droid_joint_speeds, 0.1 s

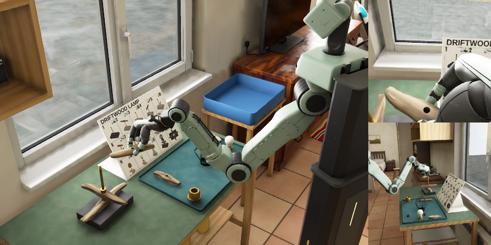R joints -53 30 113 -10 -97 54, 475 522 250, -4 52 -85, 100 7 0, 13, tips 20 34 148, 20 78 150, 8 54 76, -14 51 68. Torso joints 583. Base. Camera -765 1050 1196, 72 -45 -53, -53 -85 0

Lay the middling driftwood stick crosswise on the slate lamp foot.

[0.06, 0.46, -0.71, 0.57, 0.31, -0.45, 1.00, 0.000, 0.000, 0.000, 0.000, 0.000, 0.000, 0.000, 0.000, 0.000, 0.000, 0.000, 0.000, 0.000, 0.000, 0.000, 0.00]
